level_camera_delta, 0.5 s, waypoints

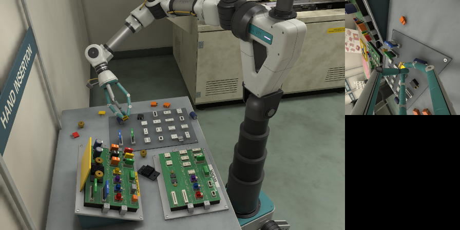R -214 833 1075, 43 68 -60, 11 62 78, 14, tips 0 15 189, 10 6 200, -12 8 202. Base. Camera 892, 0 61 79, 100 1 0

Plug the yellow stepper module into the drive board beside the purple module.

R510502539545535454486t500500500i491499498m509498497 B500500500
